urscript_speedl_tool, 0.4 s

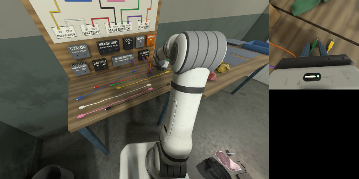R 231 420 682, 31 79 53, 86 0 -51, 31. Base. Camera 1255, 0 70 71, 100 0 0

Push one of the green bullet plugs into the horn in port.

speedl(in_tool([-0.001, 0.002, 0.000, 0.00, 0.01, 0.00]), a=5)
rq_move(255)
set_base([0.000, 0.000, 0.000])
